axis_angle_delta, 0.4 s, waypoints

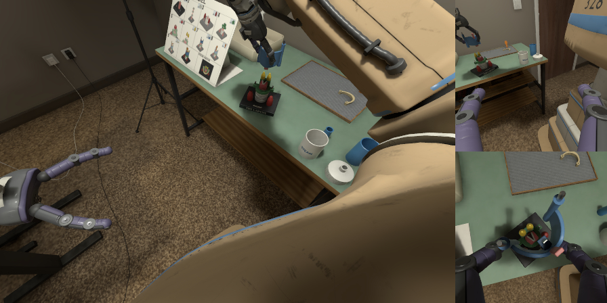R 529 -459 217, -4 -49 -87, -100 8 0, 62, tips 0 -39 146, 0 40 146. L 313 94 242, -24 -93 -27, -96 26 -5, 126, tips 0 75 146, 0 -74 147. Base. Camera 77 -30 566, 46 -29 -84, -53 -85 0

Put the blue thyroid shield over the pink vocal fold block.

right position: 0.3 -0.4 -0.3; rotation: 0.85 0.52 -0.02 0.3; gripper: 4.8; thumb: 0.0 1.4 -0.3; index: 0.0 -2.2 -0.4
left position: 0.3 -0.5 0.0; rotation: 0.82 0.55 -0.12 0.3
base: 0.0 0.1 0.0
